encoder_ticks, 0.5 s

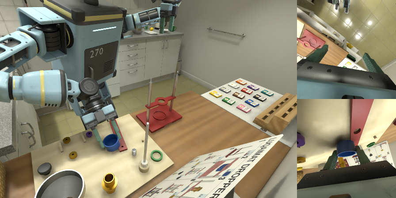R joints 88 73 -99 131 -156 72 -71, 449 -364 42, 66 -22 -72, 48 86 18, 55. L joints 122 40 -70 105 114 -115 73, 389 190 349, 0 0 -100, 0 100 0, 110. Torso joints 490. Base. Camera 730 -638 488, -37 74 -56, 87 49 6
3051,2880,916,3541,267,2868,1237,55,3438,2502,1249,3247,3340,737,2883,110,490,0,0,2048

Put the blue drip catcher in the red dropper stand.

3109,2814,925,3584,333,2982,1239,45,3435,2502,1248,3246,3339,738,2882,110,490,0,0,2048
